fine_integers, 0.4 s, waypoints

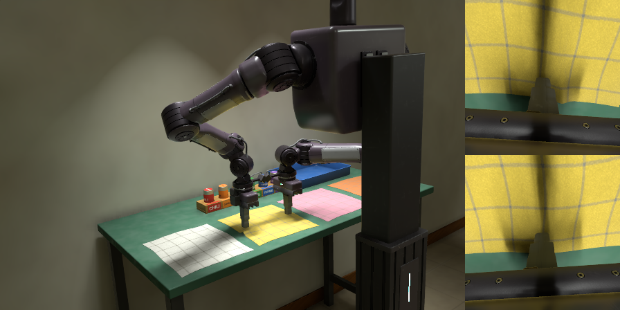R 353 -37 842, 0 0 -100, 100 -3 0, 0. L 361 152 842, 0 0 -100, -100 4 0, 0. Base. Camera -772 928 1412, 81 -53 -23, -56 -83 -6
35317,-3662,84208,-22504,-21914,16,0,36054,15233,84205,-21817,22598,15,0,0,0,0

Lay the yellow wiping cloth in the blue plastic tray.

35288,-3723,85075,-22504,-21934,18,0,36044,15239,85081,-21834,22574,-9,26,-13,3,0
